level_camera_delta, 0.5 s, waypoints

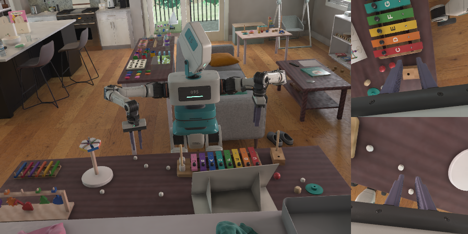R -284 941 1524, 0 100 0, -98 0 -18, 29. L 393 835 1538, -4 100 0, 5 0 100, 35. Base. Camera 1830, -3 45 89, 100 7 0

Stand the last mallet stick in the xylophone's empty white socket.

R500500500500500500500 L616522523500500496500
